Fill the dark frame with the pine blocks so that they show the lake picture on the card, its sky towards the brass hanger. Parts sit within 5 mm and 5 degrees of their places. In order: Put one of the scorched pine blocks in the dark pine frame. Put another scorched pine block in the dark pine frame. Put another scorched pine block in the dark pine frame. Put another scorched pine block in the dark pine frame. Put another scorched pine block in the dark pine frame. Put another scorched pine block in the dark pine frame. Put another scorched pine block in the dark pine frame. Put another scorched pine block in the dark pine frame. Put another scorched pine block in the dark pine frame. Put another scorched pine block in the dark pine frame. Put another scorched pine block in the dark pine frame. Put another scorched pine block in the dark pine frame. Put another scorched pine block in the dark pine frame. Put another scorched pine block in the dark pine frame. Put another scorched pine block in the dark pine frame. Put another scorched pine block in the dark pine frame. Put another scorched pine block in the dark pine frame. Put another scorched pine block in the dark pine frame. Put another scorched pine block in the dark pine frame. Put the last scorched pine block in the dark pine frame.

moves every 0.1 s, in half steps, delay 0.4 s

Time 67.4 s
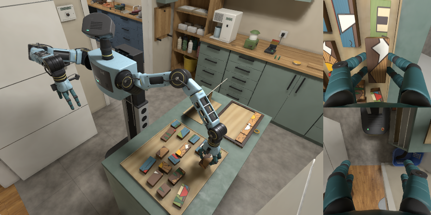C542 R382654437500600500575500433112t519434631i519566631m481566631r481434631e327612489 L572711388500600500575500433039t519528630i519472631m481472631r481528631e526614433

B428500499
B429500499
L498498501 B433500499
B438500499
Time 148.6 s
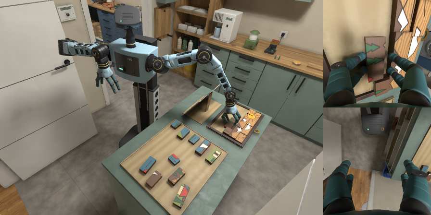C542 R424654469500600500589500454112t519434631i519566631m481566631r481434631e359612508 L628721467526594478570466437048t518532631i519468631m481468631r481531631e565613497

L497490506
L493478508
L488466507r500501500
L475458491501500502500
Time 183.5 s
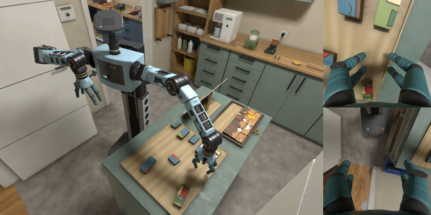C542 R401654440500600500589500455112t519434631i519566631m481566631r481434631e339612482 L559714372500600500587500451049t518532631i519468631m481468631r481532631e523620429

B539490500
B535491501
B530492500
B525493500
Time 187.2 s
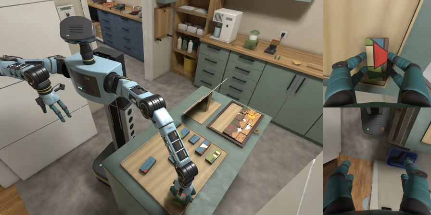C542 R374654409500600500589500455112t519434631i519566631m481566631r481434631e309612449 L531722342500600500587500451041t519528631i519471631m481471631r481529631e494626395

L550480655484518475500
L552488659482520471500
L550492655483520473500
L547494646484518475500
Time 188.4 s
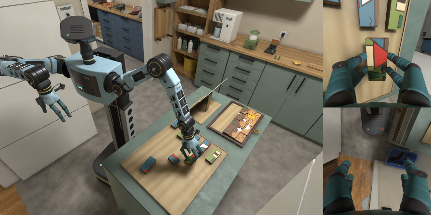C542 R374654409500600500589500455112t519434631i519566631m481566631r481434631e309612449 L548710389524595478571468437039t519527631i519472631m481472631r481528631e501595427

hold
B495501500
B486503500
B475506500
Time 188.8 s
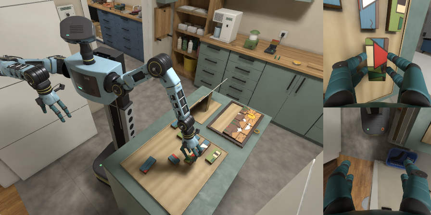C542 R374654409500600500589500455112t519434631i519566631m481566631r481434631e309612449 L548710389524595479571468437039t519527631i519472631m481472631r481528631e501594428

B465509500
B456512501
B448514501
B442515500
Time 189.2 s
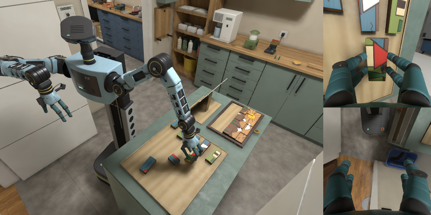C542 R375654411500600501589500455112t519434631i519566631m481566631r481434631e311612451 L550710391525595479571468437039t519527631i519472631m481472631r481528631e503594430

B436516500
B432517501
B430518501
B430518500
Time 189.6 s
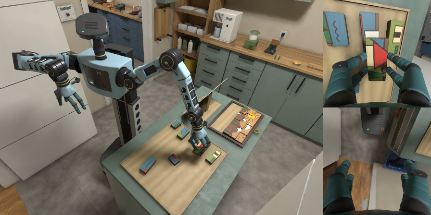C542 R389654426500600500589500455112t519434631i519566631m481566631r481434631e322612463 L564710407524595479571468437039t519527631i519472631m481472631r481528631e514595443

B431518500
B434517501
B438516501
B444514501
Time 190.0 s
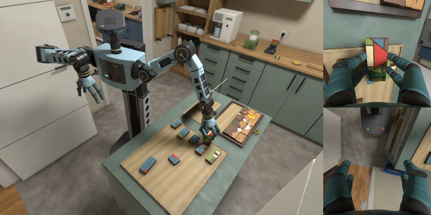C542 R408654448500600500589500455112t519434631i519566631m481566631r481434631e341612484 L582710429524595479571468437039t519527631i519472631m481472631r481528631e533594464

B451512500
B460510500
B470508500
B480505500
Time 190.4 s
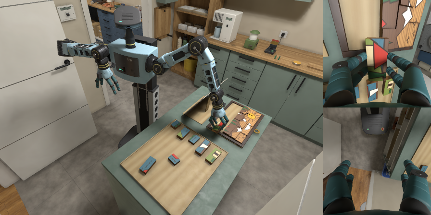C542 R426654469500600500589500455112t519434631i519566631m481566631r481434631e359612505 L601710449524595479571468437039t519527631i519472631m481472631r481528631e551594485

B490503500
hold
hold
hold
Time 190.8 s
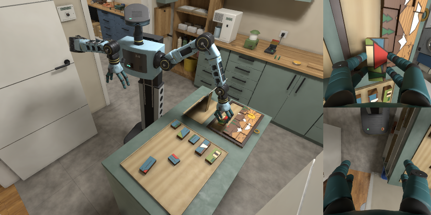C542 R437654481500600500589500455112t519434631i519566631m481566631r481434631e371612519 L611710462524595478571468438039t519527631i519472631m481472631r481528631e563594499

hold
hold
hold
hold
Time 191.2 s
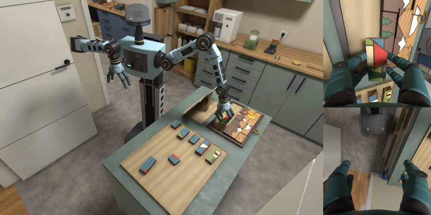C542 R437654481500600500589500455112t519434631i519566631m481566631r481434631e372612521 L612710462524595479571468437039t519527631i519472631m481472631r481528631e564594501

hold
L495514496500502500500
L496530493
L496546493
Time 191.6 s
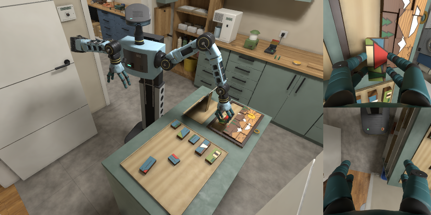C542 R437654482500600500589500455112t519434631i519566631m481566631r481434631e372612521 L612710462524595479571468437039t519527631i519472631m481472631r481528631e564594501

L498552497500502500500
L497544499
L496532500
L495520496
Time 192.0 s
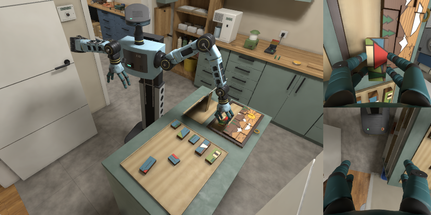C542 R437654481500600500589500455112t519434631i519566631m481566631r481434631e372612521 L612713461524595479571468437039t519527631i519472631m481472631r481528631e565596500

L495512491
hold
hold
hold
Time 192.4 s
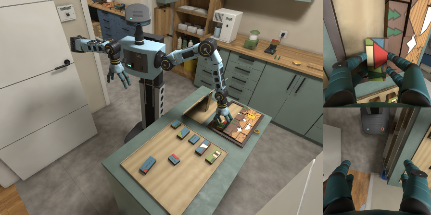C542 R437654481500600500589500455112t519434631i519566631m481566631r481434631e372612521 L611720461524595479570468436039t519527631i519472631m481472631r481528631e568601497

L498498501
hold
Li501515496m501515496r501485496
Lt500493498i501511497m501511497r501489497
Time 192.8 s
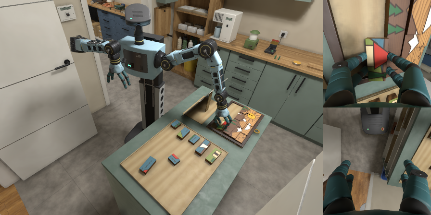C542 R437654481500600500589500455112t519434631i519566631m481566631r481434631e372612521 L611721459524595478570468436039t519527631i519472631m481472631r481528631e568602495

Lt500498499i500504499m500504499r500496499
L497496504t500501500i500499500m500499500r500501500
L497494504t500503500i500497500m500497500r500503500
L497488504t500503500i500497500m500497500r500503500
L499478503
L496468500500502500500t500502500m500498500r500502500
L482460492501510502500i500499500
L460460481501522502500
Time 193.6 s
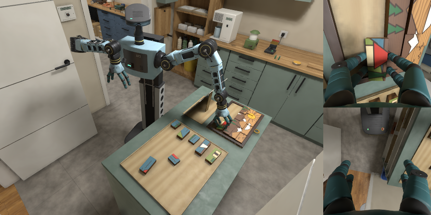C542 R437654481500600500589500455112t519434631i519566631m481566631r481434631e372612521 L611721459524595479570468436044t519530630i519470631m481470631r481530631e568602495

L437470469504544503500
L422480459505564504500
L417492457507580505500
L418496459507588505500
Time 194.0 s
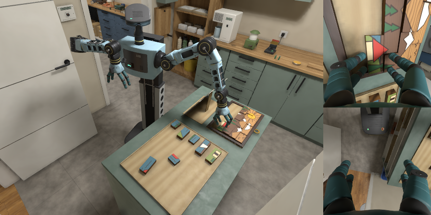C542 R437654481500600500589500455112t519434631i519566631m481566631r481434631e372612521 L610716458523595478569468435048t519532630i519468631m481468631r481532631e566599496

L421498461509590504500
L427498463508592502500
L428496465508590502500
L430498468508590502500
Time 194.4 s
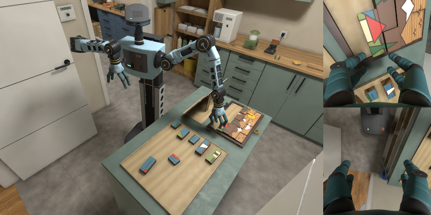C542 R437654481500600500589500455112t519434631i519566631m481566631r481434631e372612521 L598713452514596475544472415048t519532630i519468631m481468631r481532631e565596498

L428498474509590500500
L429498480508592498500
L429498484508592498500
L428498490507590496500
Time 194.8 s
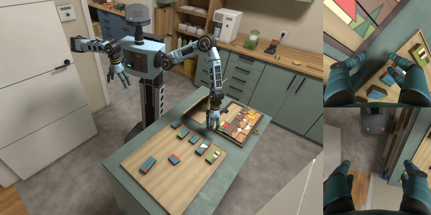C542 R437654481500600500589500455112t519434631i519566631m481566631r481434631e372612521 L586713446500597477498477403048t519532630i519468631m481468631r481532631e567598501

L428498494507590496500
L428498501506590494500
L428498510506590494500
L429498517505590493500
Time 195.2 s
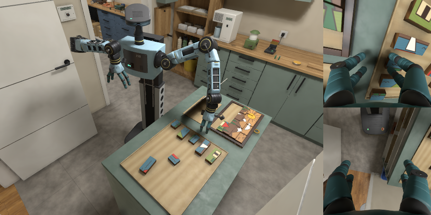C542 R437654481500600500589500455112t519434631i519566631m481566631r481434631e372612521 L575713442491598484452482414048t519532630i519468631m481468631r481532631e569601501

L430498526503590494500
L431498532502590492500
L431498536502590492500
L431500541501590490500
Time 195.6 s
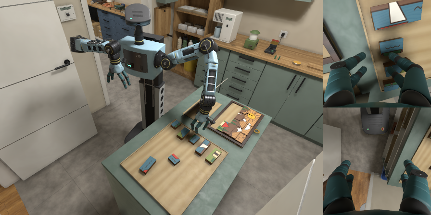C542 R437654481500600500589500455112t519434631i519566631m481566631r481434631e372612521 L564713443489599493416487447048t519532630i519468631m481468631r481532631e570602499

L428502543500590491500
L425504546498590492500
L419506548498592492500
L416508551498590492500
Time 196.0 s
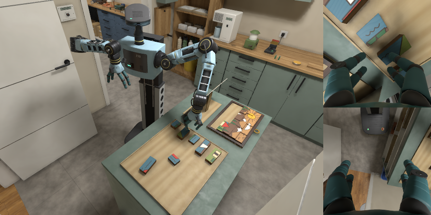C542 R437654481500600500589500455112t519434631i519566631m481566631r481434631e373612521 L553713447492600499401492493048t519532630i519468631m481468631r481532631e569602498

L420510549497580495500
L429510544498566497500
L449506531497542499500
hold
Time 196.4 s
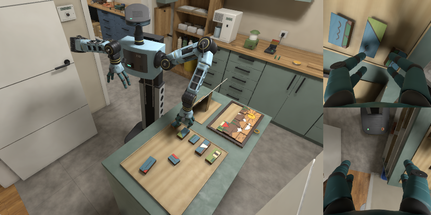C542 R437654481500600500589500455112t519434631i519566631m481566631r481434631e373612520 L541714454497600501409497541048t519532630i519468631m481468631r481532631e567601496

L489500509498508501500
L496500505
hold
hold
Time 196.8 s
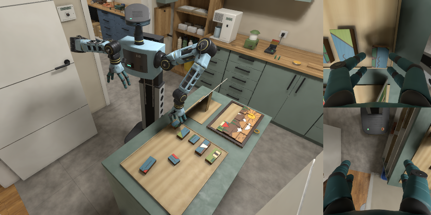C542 R437654481500600500589500455112t519434631i519566631m481566631r481434631e373612520 L531716460500600500428500569048t519532630i519468631m481468631r481532631e566601493

L500520504500502500500t500502500i500497500m500498500r500502500
L500538509500504500500
L502546508i500498500r500502500
L501538506
L500522504500502500500
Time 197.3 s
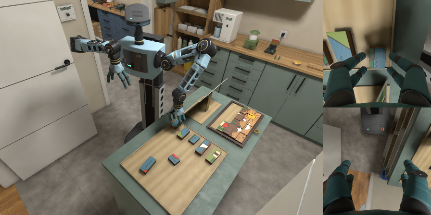C542 R437654481500600500589500455112t519434631i519566631m481566631r481434631e373612520 L530716460500600500429500571048t519532630i519468631m481468631r481532631e566601492

hold
hold
hold
hold
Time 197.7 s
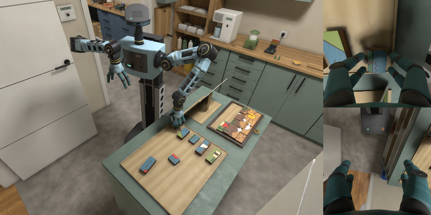C542 R437654481500600500589500455112t519434631i519566631m481566631r481434631e373612520 L530722461500600500431500572052t519534630i519466631m481466631r481534631e567606489

hold
L499500503t500495500i500505500m500505500r500495500
hold
Li500505500m500505500r500495500
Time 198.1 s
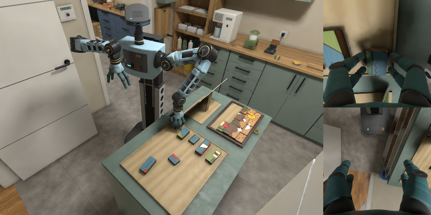C542 R437654481500600500589500455112t519434631i519566631m481566631r481434631e373612520 L530723461500600500431500572052t519534630i519466631m481466631r481534631e568607488

L499498503t500496500i500505500m500505500r500495500
L499492503t500496501i500505500m500505500r500495500
L499484503t500500501i500501500m500501500r500499500
L501464502t500497500i500507499m500507499r500493499
L505444497t500492498i500513497m500513497r500487497
L534432470t500490497i500516496m500516496r500484496
